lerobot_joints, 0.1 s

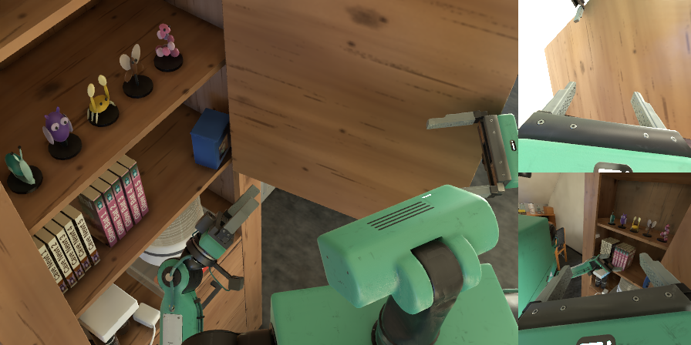R joints 42 57 0 142 -55 53 -26, 336 -148 408, 10 99 -10, 95 -7 31, 110. L joints -7 14 2 132 -56 44 -23, 435 146 223, 36 -74 57, 75 -13 -64, 90. Torso joints 841. Camera -245 228 1178, 61 -9 -79, -15 -99 -1
{"right_j1.pos": 41.9, "right_j2.pos": 57.4, "right_j3.pos": 0.0, "right_j4.pos": 141.7, "right_j5.pos": -54.7, "right_j6.pos": 53.1, "right_j7.pos": -26.4, "right_grip.pos": 100, "left_j1.pos": -6.8, "left_j2.pos": 13.6, "left_j3.pos": 2.0, "left_j4.pos": 131.9, "left_j5.pos": -56.3, "left_j6.pos": 44.4, "left_j7.pos": -22.8, "left_grip.pos": 82, "t1.pos": 841.0}

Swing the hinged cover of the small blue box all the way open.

{"right_j1.pos": 41.9, "right_j2.pos": 57.4, "right_j3.pos": 0.0, "right_j4.pos": 141.7, "right_j5.pos": -54.7, "right_j6.pos": 53.1, "right_j7.pos": -26.4, "right_grip.pos": 100, "left_j1.pos": -9.1, "left_j2.pos": 11.1, "left_j3.pos": 1.5, "left_j4.pos": 131.4, "left_j5.pos": -55.6, "left_j6.pos": 40.4, "left_j7.pos": -20.6, "left_grip.pos": 82, "t1.pos": 841.0}
